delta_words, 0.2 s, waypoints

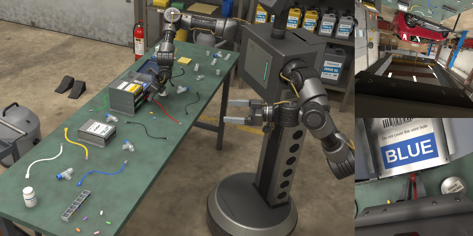R -118 1109 1777, -39 91 17, 40 0 92, 13. L 209 758 1138, -96 13 26, -27 -3 -96, 110. Base. Camera 1142, 2 57 82, 100 -3 0

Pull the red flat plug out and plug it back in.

R left 9 away 4 tipleft 1 close 13 L left 2 away 1 tipaway 0
